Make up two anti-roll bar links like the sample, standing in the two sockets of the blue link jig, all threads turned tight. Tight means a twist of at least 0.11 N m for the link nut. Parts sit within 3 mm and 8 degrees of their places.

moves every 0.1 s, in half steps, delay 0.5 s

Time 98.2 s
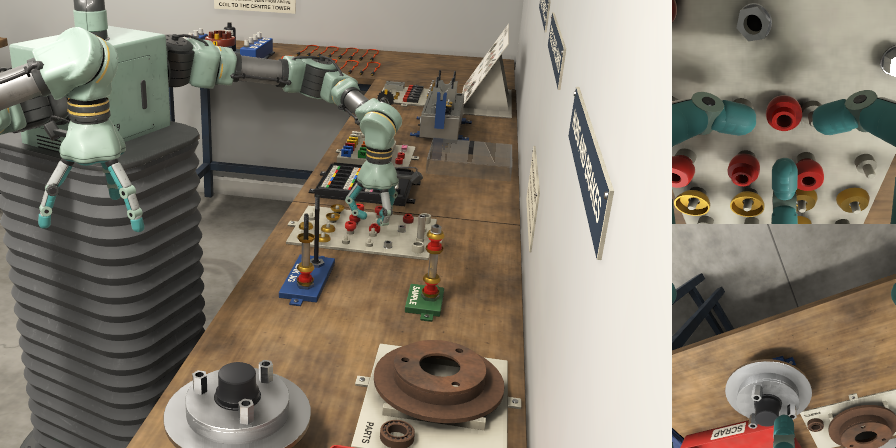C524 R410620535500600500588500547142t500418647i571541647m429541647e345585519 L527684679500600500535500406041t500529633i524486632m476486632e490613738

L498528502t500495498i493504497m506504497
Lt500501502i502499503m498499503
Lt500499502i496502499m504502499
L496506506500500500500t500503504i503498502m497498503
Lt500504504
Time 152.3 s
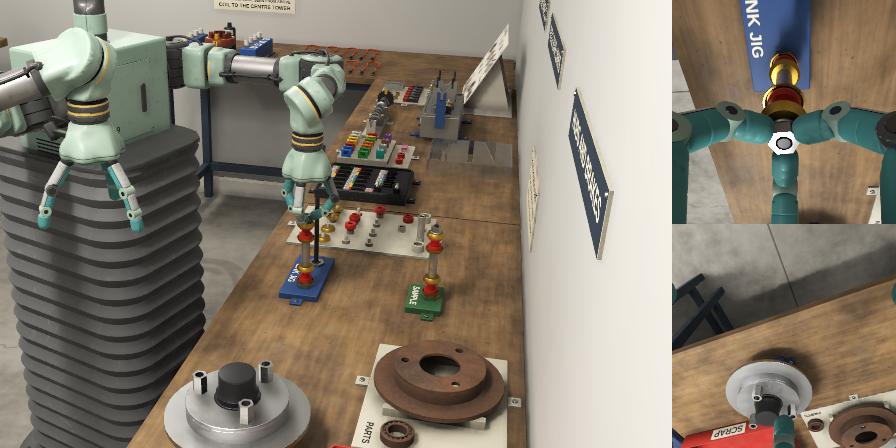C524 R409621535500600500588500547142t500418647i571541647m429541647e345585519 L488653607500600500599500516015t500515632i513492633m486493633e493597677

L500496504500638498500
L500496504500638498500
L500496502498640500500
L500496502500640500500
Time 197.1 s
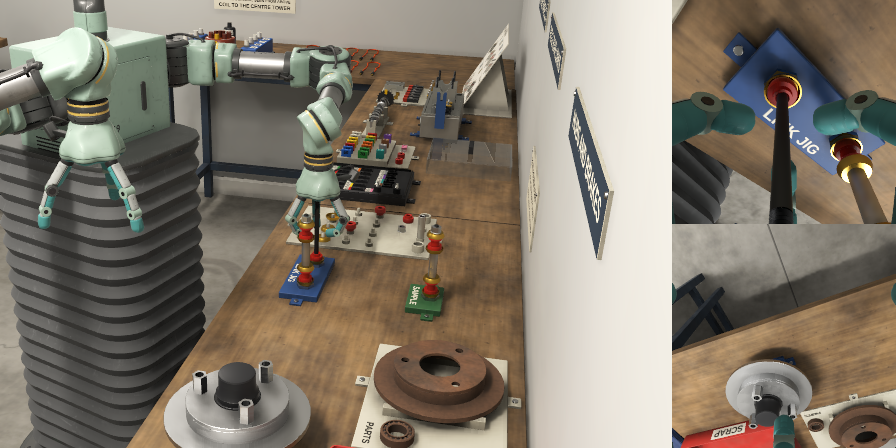C524 R409621535500600500588500547142t500418647i571541647m429541647e345585519 L494672631500600500589500455042t500529632i525486633m475486633e497599700

L501376510
L512384535
L526420572
L541480602500498500500
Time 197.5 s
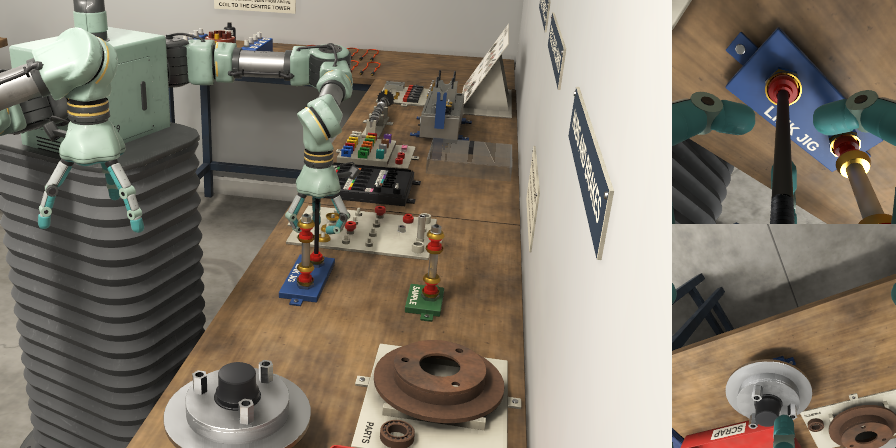C524 R409621535500600500588500547142t500418647i571541647m429541647e345585519 L494669631500600500589500455042t500529632i525486633m475486633e497598701

L548530617
L548566617
L544584615
L542590610
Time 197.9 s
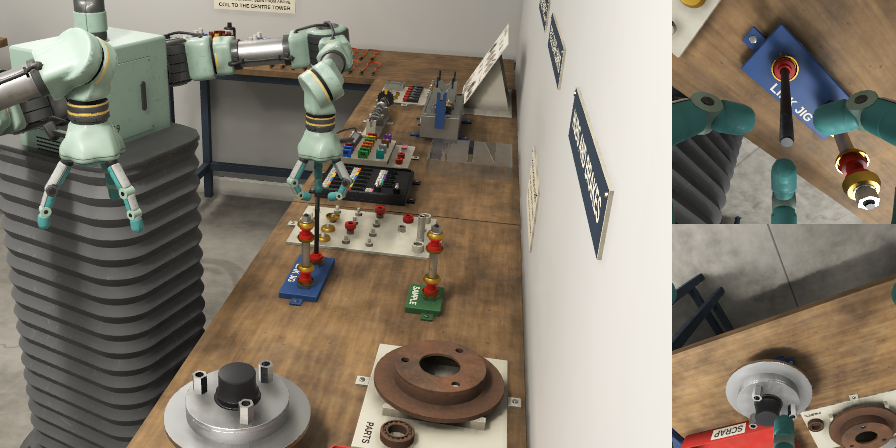C524 R409621535500600500588500547142t500418647i571541647m429541647e345585519 L494651632500600500589500455042t500529632i525486633m475486633e496586703

L542590608
L539592596
L532594580
L521586555
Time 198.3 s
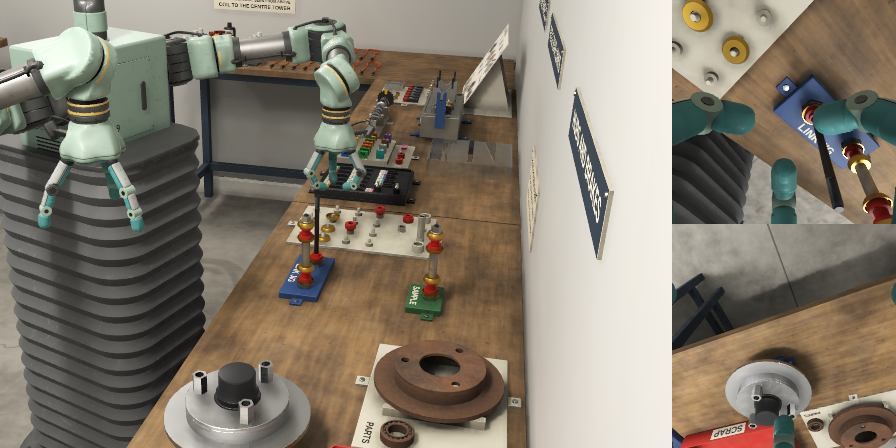C524 R410620535500600500588500547142t500418647i571541647m429541647e345585519 L503655653500600499590500456042t500529632i525486633m475486633e495587721

L512570533
L503546514
hold
L498506502
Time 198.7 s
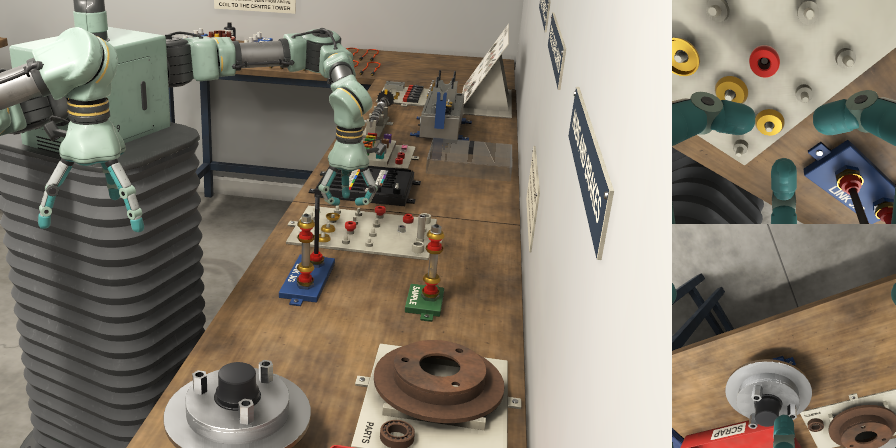C524 R409620535500600500588500547142t500418647i571541647m429541647e345585519 L511671671500600500590500456042t500529632i525486633m475486633e492596736

hold
hold
L498508500t500498500i499500500m501501500
L496518500t500494498i494503497m506504497
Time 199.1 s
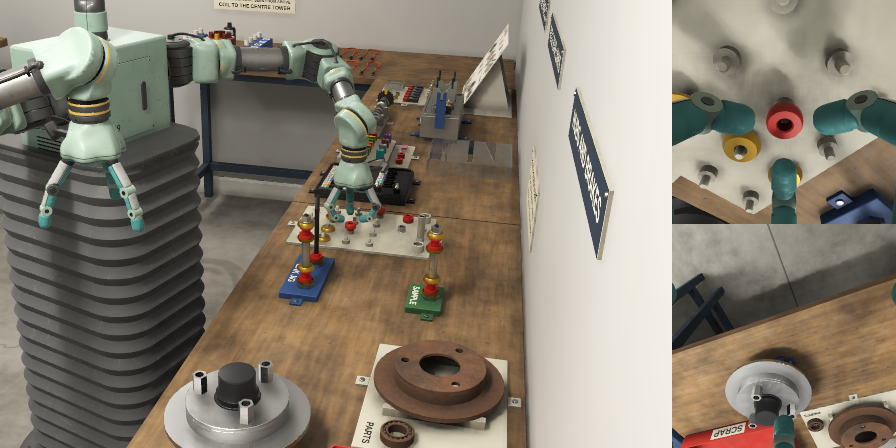C524 R410620535500600500588500547142t500418647i571541647m429541647e345585519 L513683677500600500590500456042t500529632i525486633m475486633e490603740

L496524500t500495500i497502500m503502500
L496522500t500496499i496503498m505502498
L498514500t500492497i490506495m510506495
Lt500501500i498501500m502501500
Lt500496498i493504497m507504497
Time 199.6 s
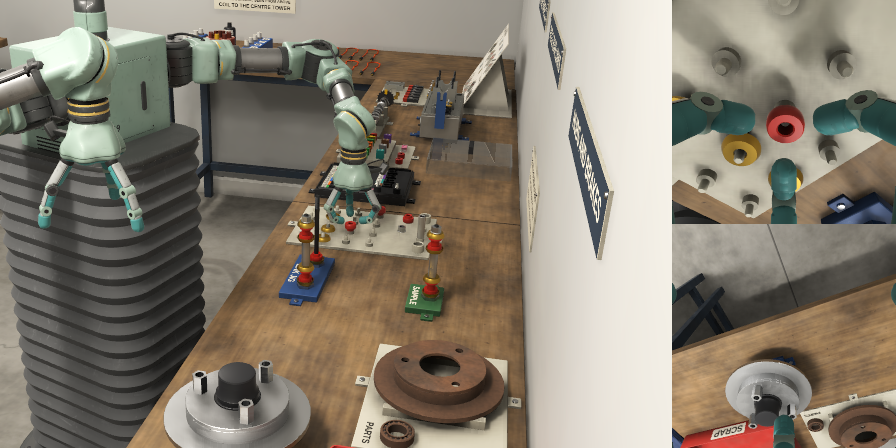C524 R409620535500600500588500547142t500418647i571541647m429541647e345585519 L513684677500600500590500456041t500528632i525486633m475486633e490604740

Lt500504503i505497504m495497504
Lm494496504
Li506496504m493496504
Lt500495498i494504497m507504497
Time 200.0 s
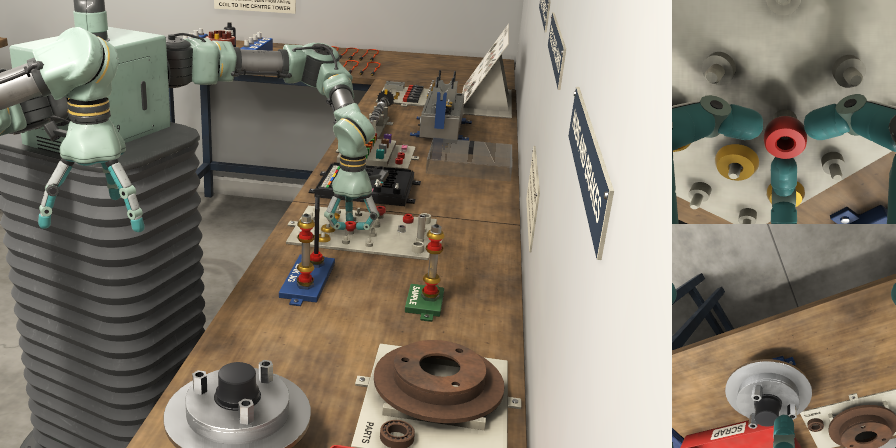C524 R410620535500600500588500547142t500418647i571541647m429541647e345585519 L513688676500600500590500456027t500522631i519489630m482489630e490606739

Lt500488494i484509490m517510490
Lt500494500i495503500m505503500
Lt500500501i500500501m500500501
Lt500494497i493504496m508504495
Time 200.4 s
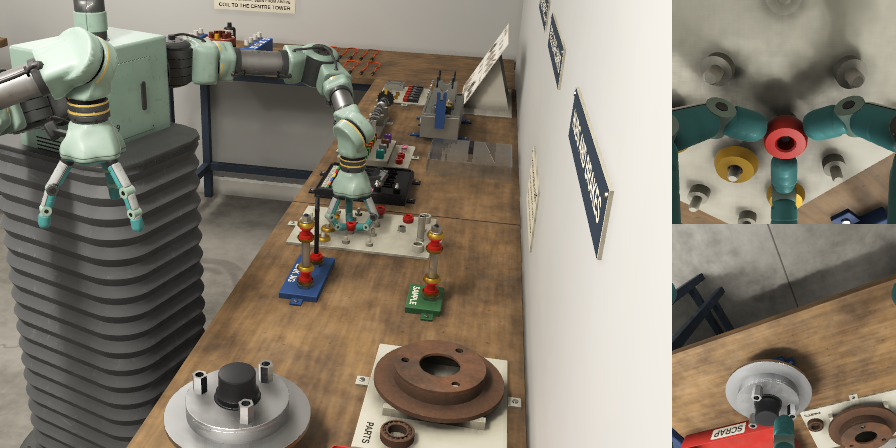C524 R409620535500600500588500547142t500418647i571541647m429541647e345585519 L513689676500600500590500456029t500523632i519489632m481489632e490606739

Lt500489492i485509488m515509487
Lt500487491i483510486m517510486
Li484510488m515510488
hold
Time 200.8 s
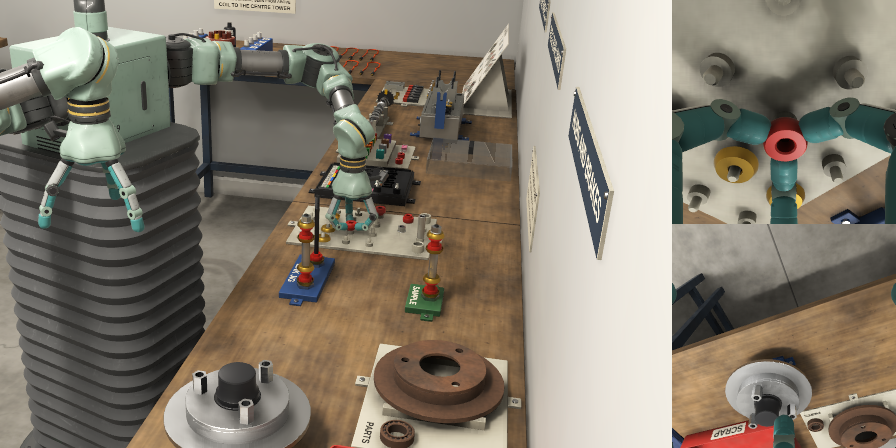C524 R410620535500600500588500547142t500418647i571541647m429541647e345585519 L513689676500600500590500456021t500519632i516491631m485491631e490606739

Li486510490m515509490
hold
hold
L498484502
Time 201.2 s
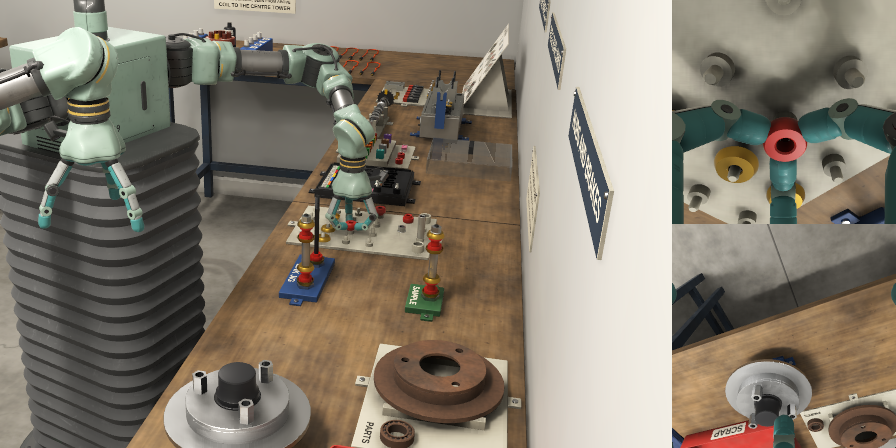C524 R410620535500600500588500547142t500418647i571541647m429541647e345585519 L513689676500600500590500456019t500519631i515491630m486491630e490606739

L498470500
L498452498
L494442492
L486424469
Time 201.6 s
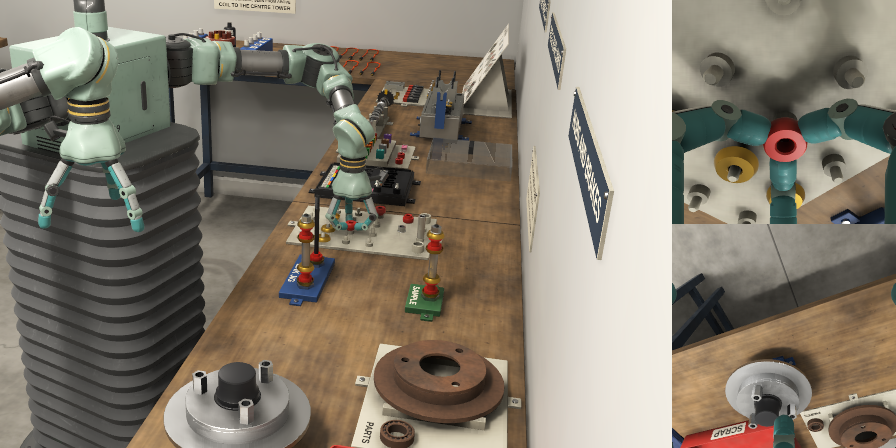C524 R410620535500600500588500547142t500418647i571541647m429541647e345585519 L513689676500600500590500456019t500518631i515491630m486491630e490606739

L475410445
L464404418
L459406404i485510489m514510489
L455412397
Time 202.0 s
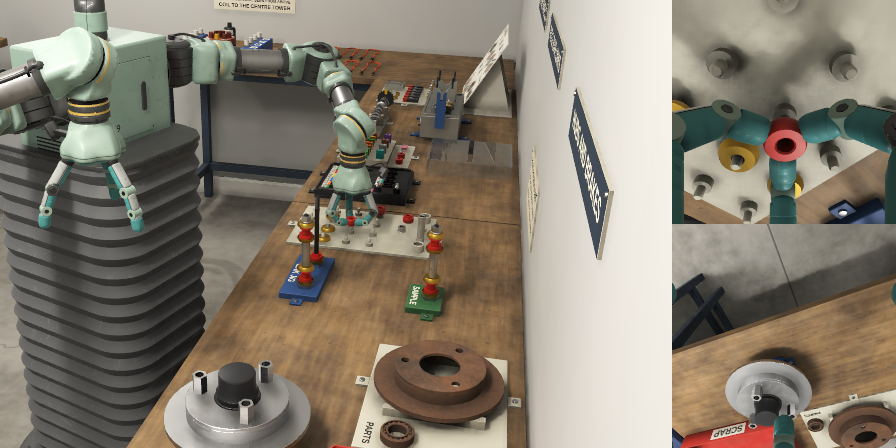C524 R410620535500600500588500547142t500418647i571541647m429541647e345585519 L513686676500600500590500456019t500518631i515491630m486491630e490604740

L456412395e521448405
L455412397500502500500
L455414399
L457420408
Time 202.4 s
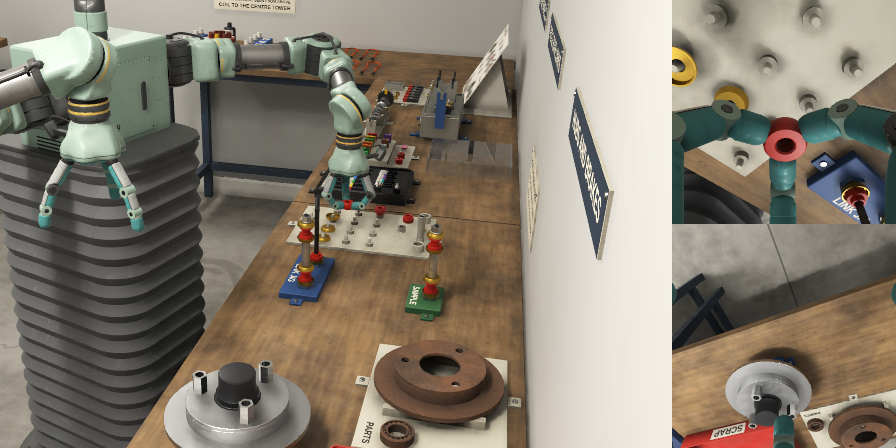C524 R410620535500600500588500547142t500418647i571541647m429541647e345585519 L509671668501600500590499456019t500518631i515491630m486491630e492598736

L462430418
L471444436
L480460455
L489476477
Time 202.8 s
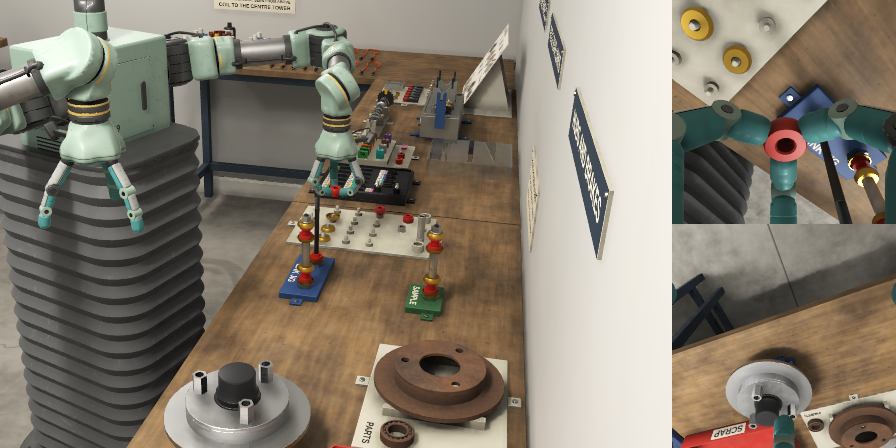C524 R410621535500600500588500547142t500418647i571541647m429541647e345585519 L502656650501600500590499456019t500518631i515491630m486491630e495589720

hold
hold
hold
hold
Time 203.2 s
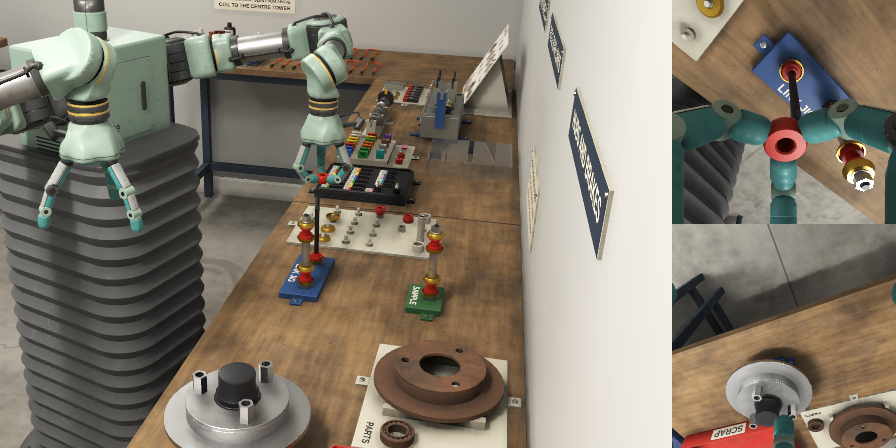C524 R409621535500600500588500547142t500418647i571541647m429541647e345585519 L495643635501600500589500455019t500518631i515491630m486491630e496581705

L498498502i486511489m514510490
hold
L498506502
L498520502
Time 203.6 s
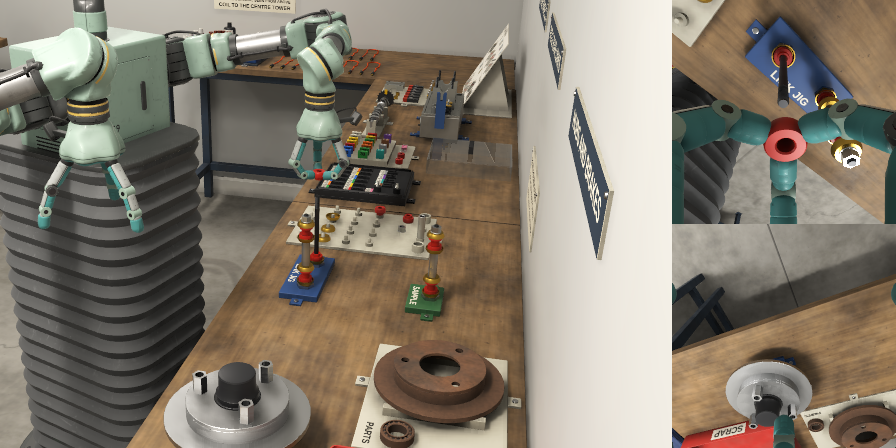C524 R409621535500600500588500547142t500418647i571541647m429541647e345585519 L494640631500600500589500455019t500518631i515491630m486491630e495580702

L496534504
L496540504
L496538502
L498532502
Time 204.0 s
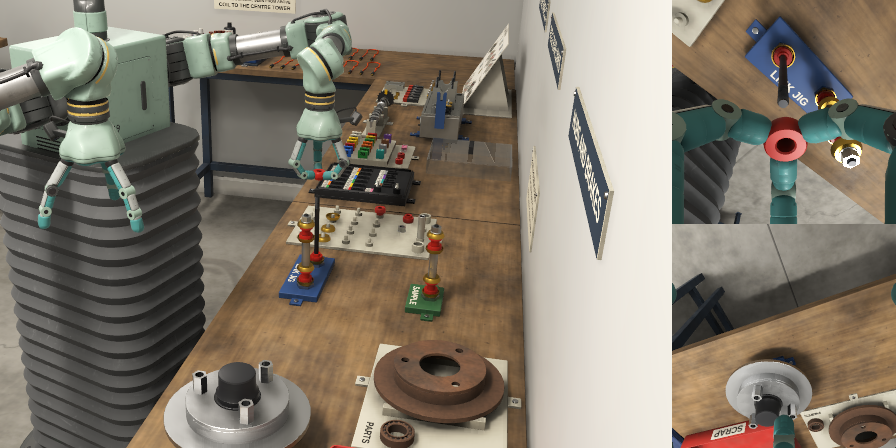C524 R409621535500600500588500547142t500418647i571541647m429541647e345585519 L494640631500600500589500455019t500519631i515491630m486491631e495580702

L498530502
L498534504
L498544504
L500558504t500487491m513511490
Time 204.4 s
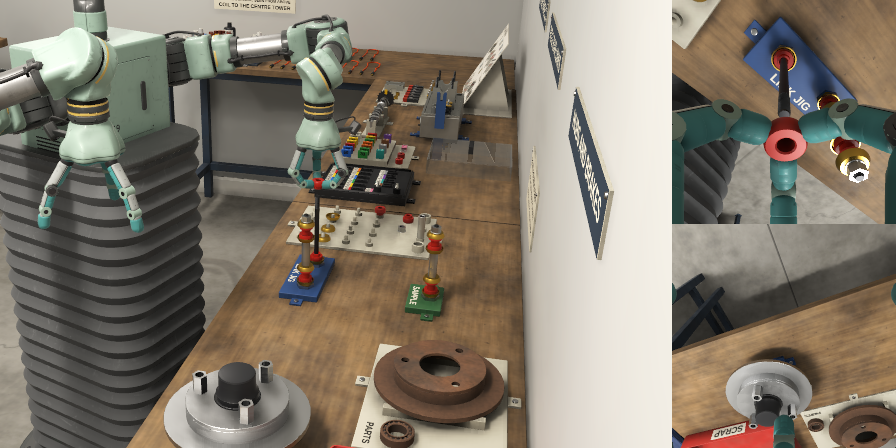C524 R409621535500600500588500547142t500418647i571541647m429541647e345585519 L493646631500600500589500455019t500519631i515491630m486491631e496583702

L500568502
L500574502
L498568502
L498558504
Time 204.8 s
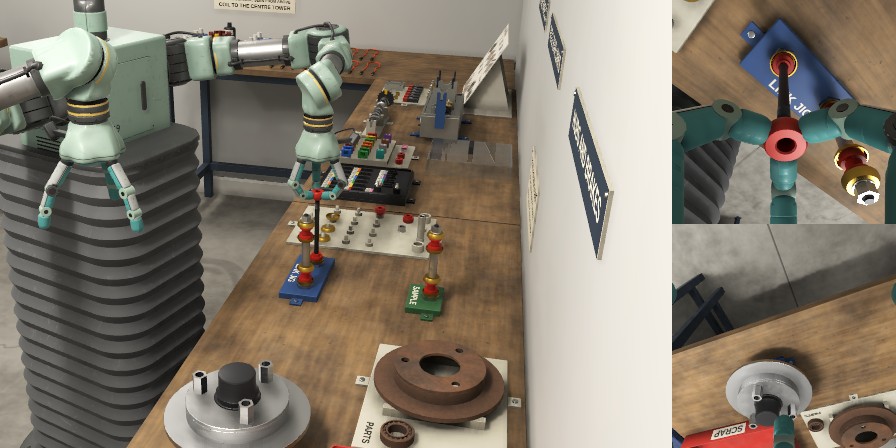C524 R409621535500600500588500547142t500418647i571541647m429541647e345585519 L493651631500600500589500455019t500519631i515491630m486491631e496587701

L498540504
hold
L500506502
Li487511490
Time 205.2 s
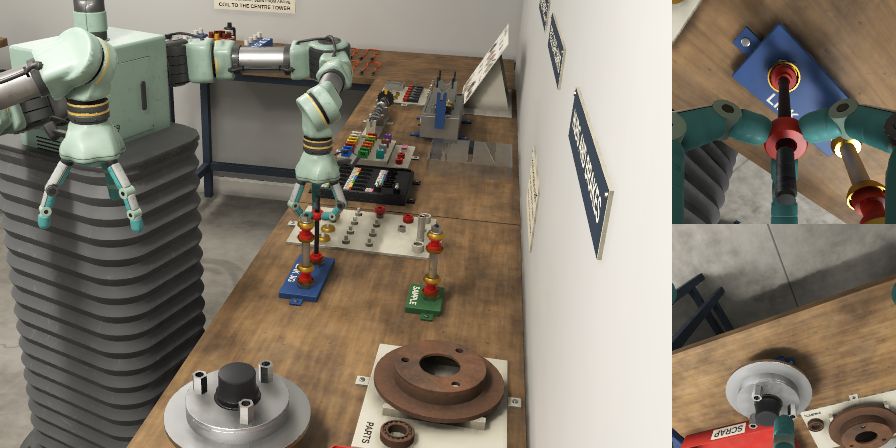C524 R409621535500600500588500547142t500418647i571541647m429541647e345585519 L493664631500600500589500455019t500519631i515492630m485492631e497594701

hold
hold
Lt500493496i493506496m507505496
L498496502t500499500i499500500m501500500
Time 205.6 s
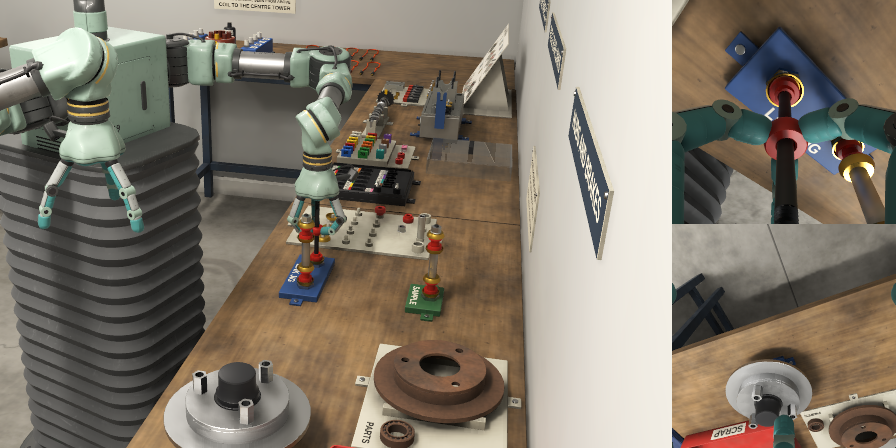C524 R409621535500600500588500547142t500418647i571541647m429541647e345585519 L493671631500600500589500455019t500519631i515492630m485492631e497599701

Lt500501500i501499500m499500500
Lt500502499i502499499m498499499
L500496504t500504499i503499499m497499499
Lt500508500i507496500m492496500
Li507496501m492496501
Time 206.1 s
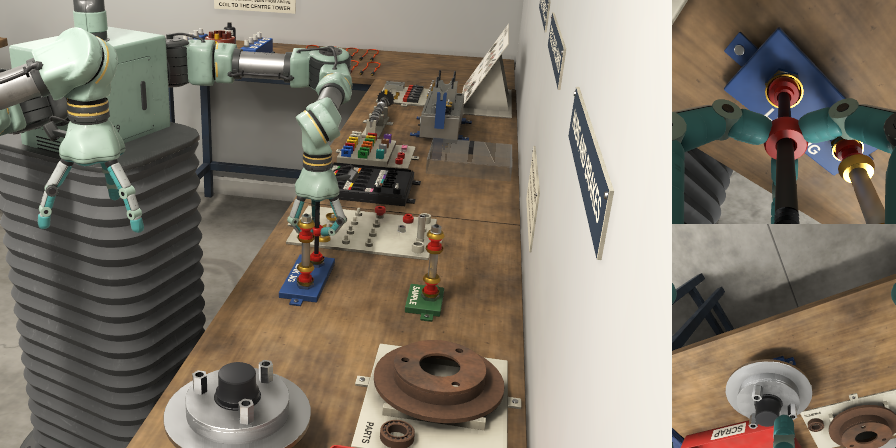C524 R409621535500600500588500547142t500418647i571541647m429541647e345585519 L493672631500600500589500455019t500519631i515492630m485492631e497599701

Lt500504501
Li503498501
Lm499499501
hold
